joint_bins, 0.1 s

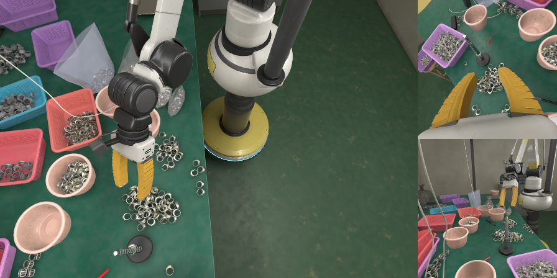R joints -50 31 144 12 55 -7, 407 524 207, 23 55 -80, 82 -55 -13, 52. Torso joints 139. Camera 220 650 784, -3 -40 -92, -100 9 0

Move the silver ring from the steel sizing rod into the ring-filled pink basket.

129 139 134 138 124 111 118 128
